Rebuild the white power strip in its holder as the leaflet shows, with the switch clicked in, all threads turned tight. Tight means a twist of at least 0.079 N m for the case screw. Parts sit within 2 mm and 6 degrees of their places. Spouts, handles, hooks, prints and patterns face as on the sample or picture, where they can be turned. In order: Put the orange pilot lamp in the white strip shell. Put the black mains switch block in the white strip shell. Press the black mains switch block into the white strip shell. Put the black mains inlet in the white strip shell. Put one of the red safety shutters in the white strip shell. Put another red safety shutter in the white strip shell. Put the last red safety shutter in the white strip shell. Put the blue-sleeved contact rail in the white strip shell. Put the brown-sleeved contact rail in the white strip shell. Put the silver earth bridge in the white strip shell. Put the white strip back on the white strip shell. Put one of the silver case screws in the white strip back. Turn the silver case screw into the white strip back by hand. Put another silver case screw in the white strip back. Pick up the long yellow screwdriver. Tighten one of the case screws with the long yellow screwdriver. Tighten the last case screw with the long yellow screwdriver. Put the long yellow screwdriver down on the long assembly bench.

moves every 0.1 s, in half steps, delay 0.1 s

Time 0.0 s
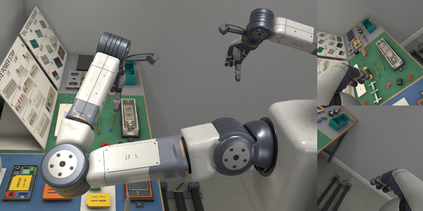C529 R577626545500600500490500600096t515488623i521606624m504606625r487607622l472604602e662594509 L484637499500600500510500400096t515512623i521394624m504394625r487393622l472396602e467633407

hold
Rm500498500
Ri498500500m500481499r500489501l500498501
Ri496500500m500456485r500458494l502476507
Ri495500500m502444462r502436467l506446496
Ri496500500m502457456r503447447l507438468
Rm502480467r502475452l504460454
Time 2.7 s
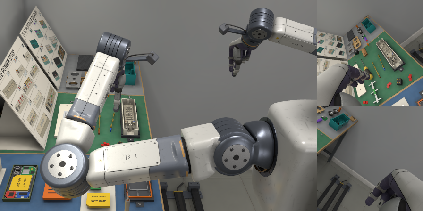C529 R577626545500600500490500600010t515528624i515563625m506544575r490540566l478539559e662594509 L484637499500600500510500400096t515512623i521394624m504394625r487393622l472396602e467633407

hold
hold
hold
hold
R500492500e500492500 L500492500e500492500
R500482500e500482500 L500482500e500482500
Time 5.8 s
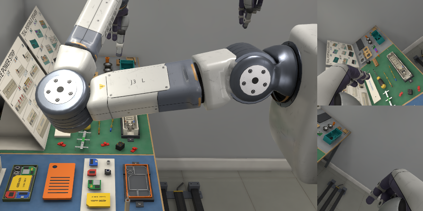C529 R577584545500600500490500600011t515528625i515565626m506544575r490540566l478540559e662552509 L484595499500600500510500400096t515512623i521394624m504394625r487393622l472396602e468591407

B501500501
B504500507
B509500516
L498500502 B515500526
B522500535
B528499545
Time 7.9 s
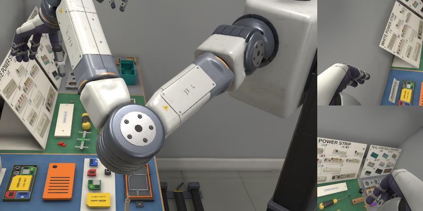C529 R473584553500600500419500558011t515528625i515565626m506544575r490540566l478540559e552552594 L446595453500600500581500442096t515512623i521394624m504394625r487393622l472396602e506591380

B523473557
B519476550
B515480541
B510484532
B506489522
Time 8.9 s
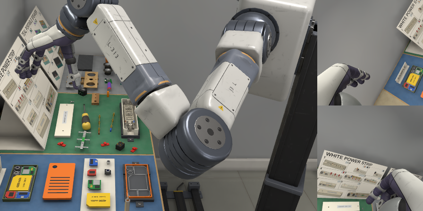C529 R459584543500600500408500539011t515528625i515565626m506544575r490540566l478540559e530552600 L454595439500600500592500461096t515512623i521394624m504394625r487393622l472396602e526591381

B510480537
B513475546
B515470555
B515465562
B515461568
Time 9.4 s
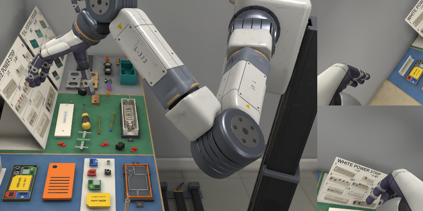C529 R452584534500600500403500524011t515528625i515565626m506544575r490540566l478540559e511552602 L464595430500600500597500476096t515512623i521394624m504394625r487393622l472396602e548591385

B515456574
B514452579
B512447583
B509445585
B506444586
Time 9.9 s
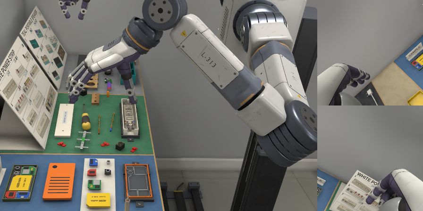C529 R450584519500600500400500497011t515528625i515565626m506544575r490540566l478540559e488552601 L490595423500600500600500503096t515512623i521394624m504394625r487393622l472396602e583591403

B503443587
B499444585
B496445584
B493449580
B490452576
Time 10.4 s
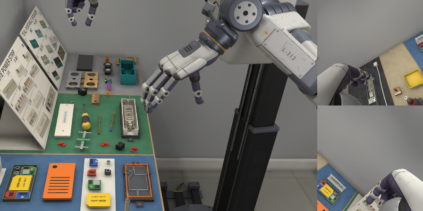C529 R459584506500600500406500467011t515528625i515565626m506544575r490540566l478540559e473552595 L526595426500600500594500533096t515512623i521394624m504394625r487393622l472396602e622591435

B488456572
B487461566
B487466559
B488472551
B489477543
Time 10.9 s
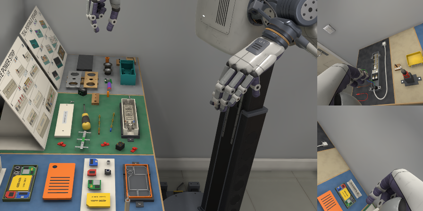C529 R476584499500600500416500445011t515528625i515565626m506544575r490540566l478540559e468552589 L560594437499600500584500554096t515512623i521394624m504394625r487393622l472396602e650591466

B491483533
B494488523
B496493514
hold
hold
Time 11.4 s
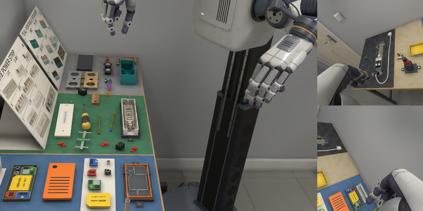C529 R484584496500600500422500438011t515528625i515565626m506544575r490540566l478540559e468552586 L573594443500600500578500562096t515512623i521394624m504394625r487393622l472396602e659591478

hold
hold
hold
hold
hold
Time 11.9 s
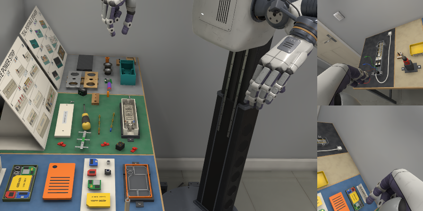C529 R484584496500600500422500438011t515528625i515565626m506544575r490540566l478540559e468552586 L573595442500600500579500562096t515512623i521394624m504394625r487393622l472396602e658591477

R504504500500500498500
R510510497499498492500
R518516496496498486500
R528522495495496478500
R538526496495496470500
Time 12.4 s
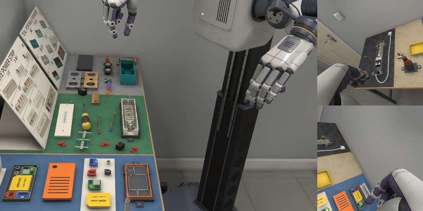C529 R486586496506600499422504437011t515528625i515565626m506544575r490540566l478540559e467555586 L573595442500600500579500562096t515512623i521394624m504394625r487393622l472396602e658591477

R548532494494494462500
R556532496491496457500e489546505
R564532497490496451500e487552510
R572526498491498443500e489556509
R579520501490498435500e487566514
